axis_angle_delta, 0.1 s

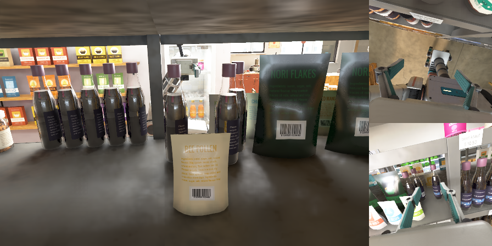R 409 -509 1650, 99 -7 -7, -7 -100 0, 60. L 327 218 1437, 0 0 -100, 0 -100 0, 144. Camera 1150 -567 1725, -95 7 -31, 8 100 -2

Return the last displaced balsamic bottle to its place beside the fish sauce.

done
